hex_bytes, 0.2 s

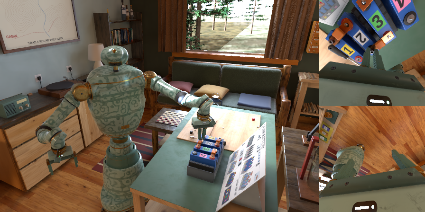R -518 755 889, -5 100 8, -87 0 -49, 110. L 221 653 1008, -1 100 0, -99 -1 -16, 11. Base. Camera 802, -1 41 91, 100 2 0

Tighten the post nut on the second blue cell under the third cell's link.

8008008008008008000007FF800800807817800C7E800800800
